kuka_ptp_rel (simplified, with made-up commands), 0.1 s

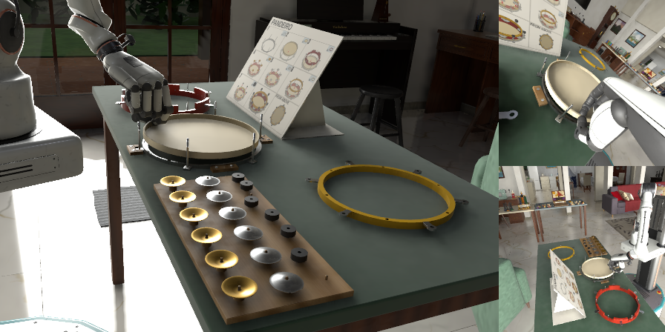R joints -41 23 128 -70 69 131, 452 119 27, 7 -12 -99, 33 -93 13, 0, tips 24 57 153, 26 75 156, 9 64 89, -15 61 79, -31 60 72. Torso joints 489. Base. Camera -146 -936 426, 61 69 -38, 76 -64 6

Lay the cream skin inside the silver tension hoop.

PTP_REL {A1 0.13, A2 0.20, A3 -0.10, A4 -0.09, A5 -0.13, A6 0.09}
